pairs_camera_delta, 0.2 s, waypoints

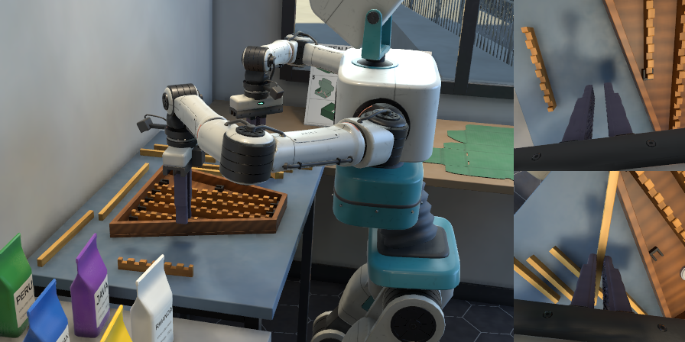R -4 -38 1857, -2 92 39, -89 16 -42, 10. L -157 95 1530, -2 92 39, 18 -38 91, 16. Base. Camera 1617, 2 -92 -39

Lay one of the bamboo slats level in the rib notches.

R: position x=-14 y=+19 z=-47 rotation rx=-0.8 ry=+13.5 rz=+6.1 grip=-10 | L: position x=-10 y=+20 z=-45 rotation rx=-0.4 ry=-0.4 rz=-0.1 | base forward=+0 left=+0 turn_left=+0.0
